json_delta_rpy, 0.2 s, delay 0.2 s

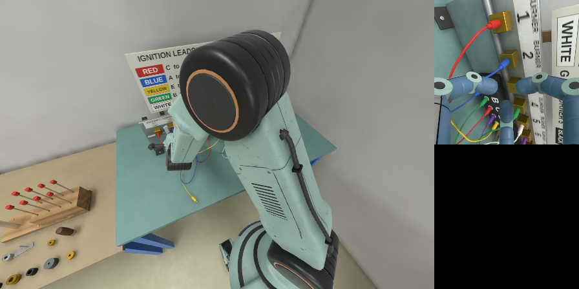R 545 195 1035, 89 -1 -46, 33 -67 66, 25, tips 0 -21 133, 18 11 132, -18 10 133. Base. Camera 39 181 1547, 57 -24 -78, -38 -92 0

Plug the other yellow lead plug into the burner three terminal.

{"arm": {"position": {"x": -20.0, "y": 2.0, "z": 1.4}, "rotation": {"roll": -6.7, "pitch": 4.5, "yaw": 8.8}}}
